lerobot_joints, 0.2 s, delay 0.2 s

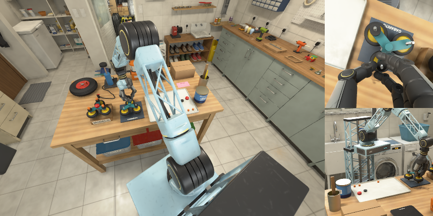R joints 6 45 6 87 -4 62 -86, 754 -27 987, -22 1 -97, 5 100 0, 22, tips 0 -16 174, 30 1 174, 0 29 179, -30 -4 173. Torso joints 562. Camera 4 160 1710, 54 -37 -76, -56 -83 0
{"j1.pos": 6.3, "j2.pos": 44.8, "j3.pos": 6.0, "j4.pos": 86.5, "j5.pos": -4.4, "j6.pos": 61.9, "j7.pos": -86.4, "grip.pos": 15, "thumb_x.pos": 0.0, "thumb_y.pos": -16.3, "thumb_z.pos": 173.7, "index_x.pos": 30.3, "index_y.pos": 0.8, "index_z.pos": 173.8, "middle_x.pos": 0.0, "middle_y.pos": 29.1, "middle_z.pos": 178.7, "ring_x.pos": -30.3, "ring_y.pos": -3.9, "ring_z.pos": 172.9, "t1.pos": 562.1}

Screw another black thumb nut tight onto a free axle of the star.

{"j1.pos": 6.3, "j2.pos": 44.7, "j3.pos": 5.8, "j4.pos": 86.5, "j5.pos": -3.8, "j6.pos": 61.9, "j7.pos": -85.1, "grip.pos": 5, "thumb_x.pos": 0.0, "thumb_y.pos": -3.2, "thumb_z.pos": 167.6, "index_x.pos": 30.3, "index_y.pos": -0.4, "index_z.pos": 173.7, "middle_x.pos": 0.0, "middle_y.pos": 10.1, "middle_z.pos": 173.7, "ring_x.pos": -30.3, "ring_y.pos": -5.5, "ring_z.pos": 173.1, "t1.pos": 562.2}
